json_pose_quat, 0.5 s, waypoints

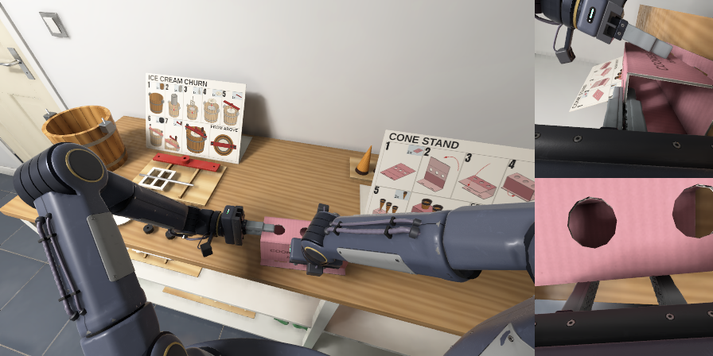R 353 -53 847, 26 1 -97, 1 -100 -1, 60. L 403 59 896, 2 -100 0, -8 -1 -100, 2. Base. Head 9 45. Camera 53 13 1437, 70 11 -70, 15 -99 0
{"right": {"position": [0.353, -0.053, 0.847], "rotation": [0.004, -0.992, -0.006, -0.129], "gripper": 0.060}, "left": {"position": [0.403, 0.059, 0.896], "rotation": [0.022, 0.035, -0.705, 0.708], "gripper": 0.002}, "base": [0.000, 0.000, 0.000], "head": [0.150, 0.778]}

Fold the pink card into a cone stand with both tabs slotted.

{"right": {"position": [0.355, -0.053, 0.842], "rotation": [0.003, -0.992, -0.002, -0.129]}, "left": {"position": [0.402, 0.059, 0.892], "rotation": [0.009, 0.013, -0.704, 0.710], "gripper": 0.000}}
